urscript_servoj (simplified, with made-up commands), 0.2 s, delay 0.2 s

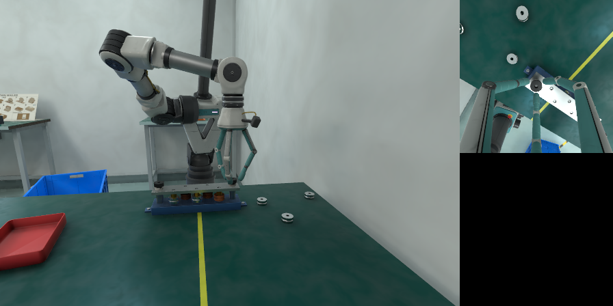R joints 147 27 -118 102 120 -76 160, 660 -83 88, 0 -1 -100, -12 -99 1, 34, tips 0 -24 199, 20 11 200, -20 12 200. Torso joints 119. Base. Camera 1295 -349 329, -90 37 -24, 38 93 0
servoj([2.5605, 0.4626, -2.0618, 1.7812, 2.1026, -1.3246, 2.7968])
rq_move(206)
set_thumb([0.000, -0.024, 0.199])
set_index([0.020, 0.011, 0.200])
set_middle([-0.020, 0.012, 0.200])
set_torso([0.119])
set_base([0.000, 0.000, 0.0000])

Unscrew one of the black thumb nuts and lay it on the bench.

servoj([2.5605, 0.4622, -2.0640, 1.7839, 2.1026, -1.3194, 2.8023])
rq_move(242)
set_thumb([0.000, -0.018, 0.199])
set_index([0.013, 0.007, 0.200])
set_middle([-0.014, 0.008, 0.200])
